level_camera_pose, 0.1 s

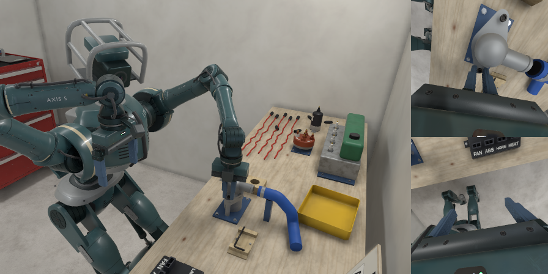R -208 420 669, 0 100 0, -41 0 -91, 110. L 93 607 827, 0 100 0, 95 0 -31, 14. Base. Camera 1480, 1 43 90, 100 -3 0
R448605417500600500459500409110 L523652457500600500595500469014 B500500500

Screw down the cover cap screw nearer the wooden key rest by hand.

hold
